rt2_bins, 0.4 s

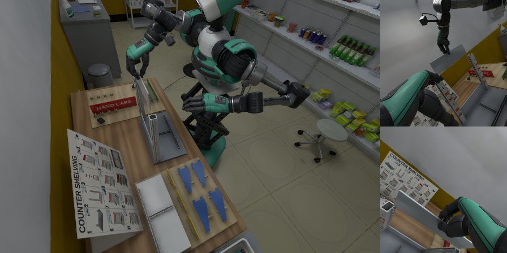R 476 149 1174, 6 -2 -100, 100 -1 6, 0, tips 15 40 125, 24 54 125, 7 54 126, -10 43 56, -22 42 50. L 304 346 1097, 35 -40 -85, -75 43 -51, 96, tips 15 12 123, 21 -106 124, 4 -106 125, -13 -107 122, -28 -104 102. Base. Camera 599 776 1582, -35 -56 -75, -89 44 9

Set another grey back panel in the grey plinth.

0 128 128 122 133 126 124 255 128 128 128 128 128 128 128 128 128 128 128 128 128 128 128 128 128 128 128 128 128 0 128 128 128 128 128 128 128 128 128 128 128 128 128 128 128 128 128 128
